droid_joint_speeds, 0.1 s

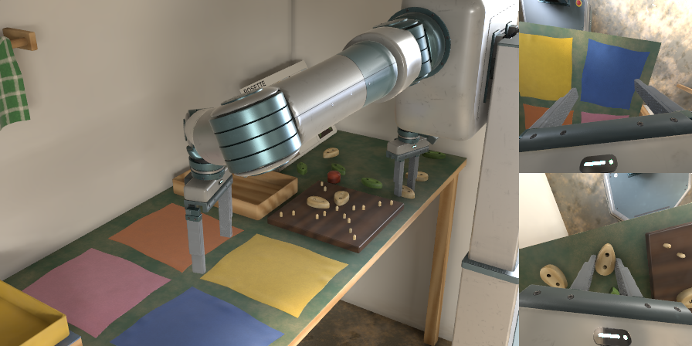R joints 39 70 -100 130 34 -62 100, 261 -360 16, 0 0 -100, 39 92 0, 42. L joints 73 93 -97 134 -106 72 -121, 337 472 222, 0 0 -100, -27 96 0, 128. Torso joints 884. Base. Camera -358 1290 890, 52 -74 -43, -82 -57 -2

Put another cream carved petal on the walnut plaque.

[0.27, -0.11, 0.06, 0.36, 0.24, -0.47, -0.38, 0.75, 0.00, 0.00, 0.00, -0.01, 0.00, 0.00, 0.00, 0.00, -0.001, 0.000, 0.000, 0.00]
